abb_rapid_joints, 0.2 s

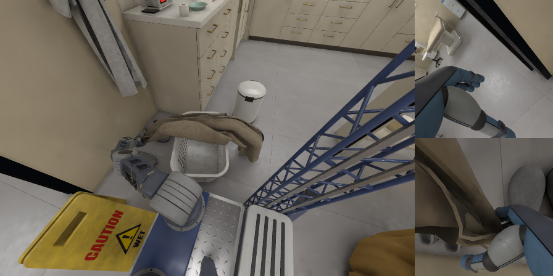R joints 10 109 -52 32 22 31 -130, 784 -517 209, 42 -86 -30, -33 16 -93, 62, tips 12 6 104, 17 83 104, 4 78 105, -11 74 102. L joints -1 4 -3 95 2 44 -3, 688 135 830, 0 0 -100, -100 0 0, 81, tips 13 10 103, 18 -89 104, 3 -89 105, -11 -90 102. Torso joints 135. Head -71 54. Camera 85 -69 1116, 18 -55 -81, -95 -32 0
T_ROB_R: MoveAbsJ [9.6,109.1,-52.3,31.6,21.8,31.0,-129.9], vmax, fine, tool0;
T_ROB_R: g_MoveTo 61.6;
T_ROB_R: Set_thumb [11.9,6.4,104.3];
T_ROB_R: Set_index [17.1,83.1,104.2];
T_ROB_R: Set_middle [3.7,78.0,104.8];
T_ROB_R: Set_ring [-10.6,74.0,102.0];
T_ROB_L: MoveAbsJ [-0.6,3.6,-2.7,95.4,2.0,44.1,-3.0], vmax, fine, tool0;
T_ROB_L: g_MoveTo 80.6;
T_ROB_L: Set_thumb [12.6,10.3,103.3];
T_ROB_L: Set_index [17.8,-89.0,104.3];
T_ROB_L: Set_middle [3.4,-89.5,105.3];
T_ROB_L: Set_ring [-10.6,-90.1,102.1];
Set_torso [135.2];
Set_head [-71.5,54.3];

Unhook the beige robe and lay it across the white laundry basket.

T_ROB_R: g_MoveTo 60.9;
T_ROB_R: Set_thumb [12.2,5.4,104.2];
T_ROB_R: Set_index [17.1,81.1,104.2];
T_ROB_R: Set_middle [3.7,74.2,104.7];
T_ROB_R: Set_ring [-10.6,74.2,102.0];
Set_head [-71.3,54.2];
